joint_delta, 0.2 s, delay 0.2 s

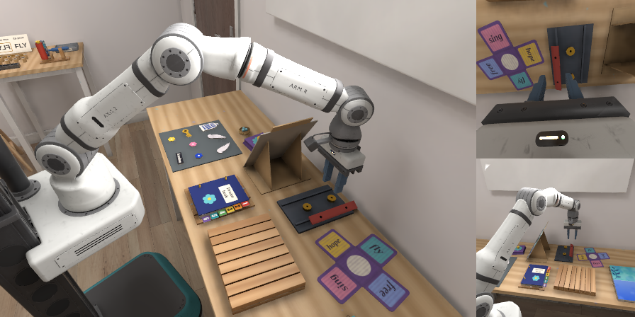R joints 46 48 65 0 67 -25, 528 -488 149, -1 0 -100, 36 93 0, 37. Torso joints 471. Base. Camera -20 -723 669, 53 58 -62, 73 -69 -2

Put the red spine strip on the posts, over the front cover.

R500498495500506500500 T458 B500500500
